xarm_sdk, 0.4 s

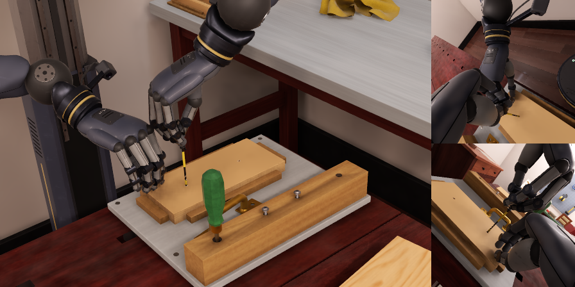R 432 -91 37, 36 14 -92, 87 32 39, 1, tips 15 39 124, 21 56 125, 4 55 125, -12 57 121, -28 58 110. L 449 -41 111, -1 1 -100, 46 89 0, 0, tips 13 -48 121, 22 -50 124, 4 -54 125, -12 -48 122, -28 -50 110. Base. Camera 1218 -511 617, -71 49 -51, 60 80 -6
right.set_servo_cartesian([432.3, -91.3, 37.2, 157.2, -0.2, 110.2])
right.set_gripper_position(11)
right.move_thumb(14.9, 39.3, 123.8)
right.move_index(21.4, 55.6, 125.0)
right.move_middle(4.0, 55.5, 125.1)
right.move_ring(-12.0, 56.5, 121.1)
right.move_little(-27.8, 57.6, 109.6)
left.set_servo_cartesian([449.1, -41.0, 111.0, 179.7, -0.9, 152.4])
left.set_gripper_position(0)
left.move_thumb(13.0, -47.7, 121.3)
left.move_index(22.0, -49.8, 124.4)
left.move_middle(4.5, -53.5, 124.5)
left.move_ring(-12.4, -48.0, 121.8)
left.move_little(-28.0, -50.3, 109.6)
base.move(0.0, 0.0, 0.0)

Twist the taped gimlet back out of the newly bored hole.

right.set_servo_cartesian([431.0, -93.3, 29.4, 157.8, 0.0, 110.2])
right.set_gripper_position(164)
right.move_thumb(14.9, 21.5, 126.5)
left.set_servo_cartesian([448.2, -54.2, 111.6, 179.3, -0.5, 191.8])
left.set_gripper_position(5)
left.move_thumb(18.4, -70.0, 109.7)
left.move_index(19.2, -36.2, 118.0)
left.move_middle(4.4, -45.8, 120.6)
left.move_ring(-12.3, -47.6, 121.8)
left.move_little(-27.9, -50.0, 109.5)
